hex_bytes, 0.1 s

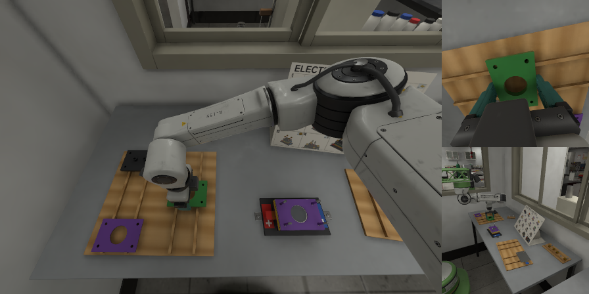R -108 498 130, 0 100 0, -1 0 -100, 83. Base. Camera 530, 0 85 52, 100 0 0

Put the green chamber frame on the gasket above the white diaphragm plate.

8068007A680080080037D800800800
